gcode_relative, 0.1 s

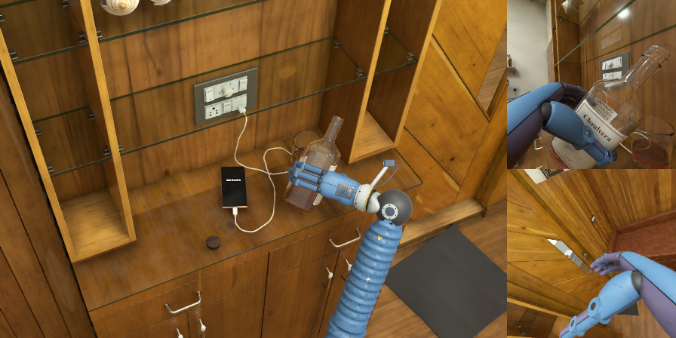R 574 -56 555, 51 81 -30, 76 -59 -27, 116, tips 15 -27 139, 23 111 142, 6 111 142, -11 111 137. L 624 580 110, 50 69 -52, 44 -72 -53, 86, tips 14 12 140, 23 -88 142, 5 -90 142, -11 -90 137. Camera -402 411 1331, 62 19 -76, 33 -94 3

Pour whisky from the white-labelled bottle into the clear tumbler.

T1 G91 G1 X-0.2 Y-0.3 Z0.1
T2 G91 G1 X5.7 Y-8.7 Z1.0 A-1.1 B-3.1 C-0.6 S71.6
